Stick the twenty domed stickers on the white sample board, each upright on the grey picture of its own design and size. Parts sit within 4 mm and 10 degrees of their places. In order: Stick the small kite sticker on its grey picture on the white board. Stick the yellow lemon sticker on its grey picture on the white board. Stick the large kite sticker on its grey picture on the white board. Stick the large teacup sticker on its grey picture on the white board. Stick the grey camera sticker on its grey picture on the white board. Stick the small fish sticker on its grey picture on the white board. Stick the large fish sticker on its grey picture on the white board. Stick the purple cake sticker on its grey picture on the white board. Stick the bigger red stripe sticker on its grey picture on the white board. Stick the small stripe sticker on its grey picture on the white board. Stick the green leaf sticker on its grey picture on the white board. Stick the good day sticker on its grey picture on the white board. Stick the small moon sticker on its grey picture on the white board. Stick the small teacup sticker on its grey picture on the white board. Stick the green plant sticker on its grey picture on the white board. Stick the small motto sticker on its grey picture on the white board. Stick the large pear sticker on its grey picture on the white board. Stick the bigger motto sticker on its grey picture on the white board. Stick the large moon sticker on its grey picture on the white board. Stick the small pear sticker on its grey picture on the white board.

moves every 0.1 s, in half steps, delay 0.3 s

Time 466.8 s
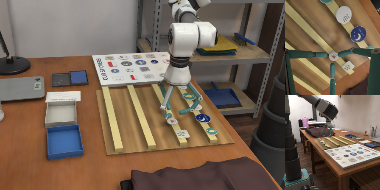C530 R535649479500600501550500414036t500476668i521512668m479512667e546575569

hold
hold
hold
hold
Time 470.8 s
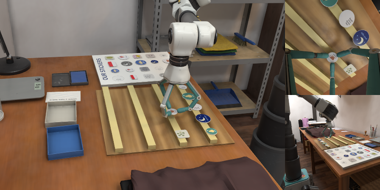C530 R535649486500600500550500414028t500481666i519510667m482510667e547575574

R502498640
R501498639
R502498638e549440622
R502498638
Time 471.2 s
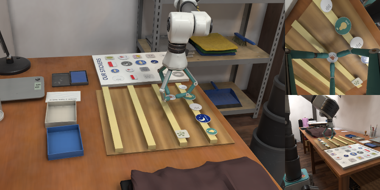C530 R535648508500600500550500414028t500481666i519510667m482510667e551571595

R502496638
R502498638
R502498638
R502498638
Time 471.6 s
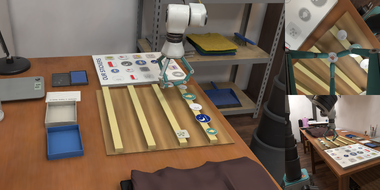C530 R535648532500600500550500414028t500481666i519510667m482510667e559561616

R502496640
R502496640
R502496640
R501498639
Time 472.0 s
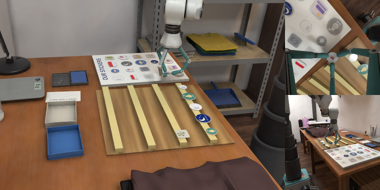C530 R534648555500600500550500414028t500481666i519510667m482510667e570549632

R501498639
R501498639
R502496638
R502498638
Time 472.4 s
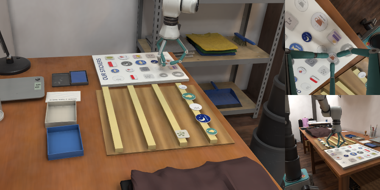C530 R534648580500600500550500414028t500481666i519510667m482510667e582535644

R502504635
R502516622i487493493
R502528601
R502534569
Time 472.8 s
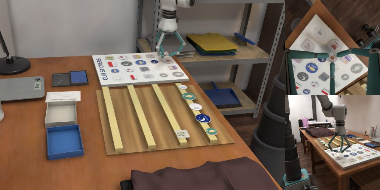C530 R534648603500600500550500414028t500481666i519510667m482510667e591522649

R502534544
R502528520
R502520507
R502512501
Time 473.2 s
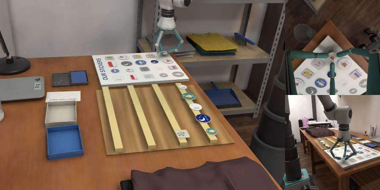C530 R534653620500600500550500414028t500481666i519510667m482510667e595517650

hold
hold
hold
hold
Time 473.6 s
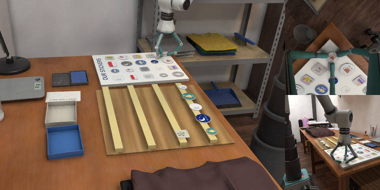C530 R534657622500600500550500414028t500481666i519510667m482510667e594519650

hold
R503498497
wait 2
Rt500504498i493497497m506497497
Rt500501500i499500500m501500500
Rt500499500i501500500m499501500
R503498497t500498500i502501500m498501500
Rt500497500i502502500m497502500
Rt500496500i503502500m497502500
Rt500491501i506504500m494504500
Rt500492501
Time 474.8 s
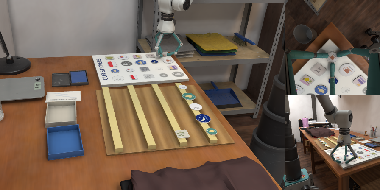C530 R534657622500600500550500414030t500479666i520510667m481511667e594519650

Rt500495501
hold
hold
Rt500499501
